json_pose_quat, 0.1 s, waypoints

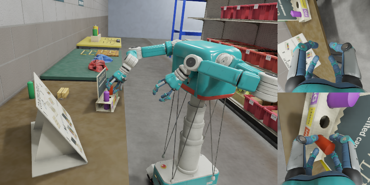R 583 -89 86, 57 -1 -82, 59 -70 41, 43, tips 0 -28 123, 28 0 123, 0 28 123, -28 0 123. L 431 283 181, 51 -37 -77, -86 -27 -44, 44, tips 0 29 123, 28 0 123, 0 -28 123, -29 0 123. Base. Camera 830 1111 523, -32 -88 -35, -95 32 5
{"right": {"position": [0.583, -0.089, 0.086], "rotation": [0.118, 0.880, 0.370, 0.274], "gripper": 0.043, "thumb": [0.000, -0.028, 0.123], "index": [0.028, 0.000, 0.123], "middle": [0.000, 0.028, 0.123], "ring": [-0.028, 0.000, 0.123]}, "left": {"position": [0.431, 0.283, 0.181], "rotation": [0.025, -0.722, 0.605, -0.335], "gripper": 0.044, "thumb": [0.000, 0.029, 0.123], "index": [0.028, 0.000, 0.123], "middle": [0.000, -0.028, 0.123], "ring": [-0.029, 0.000, 0.123]}, "base": [0.000, 0.000, 0.000]}

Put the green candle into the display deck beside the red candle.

{"right": {"position": [0.580, -0.087, 0.111], "thumb": [0.000, -0.029, 0.123], "middle": [0.000, 0.029, 0.123], "ring": [-0.029, 0.000, 0.123]}, "left": {"gripper": 0.042, "thumb": [0.000, 0.028, 0.123], "ring": [-0.028, 0.000, 0.123]}}
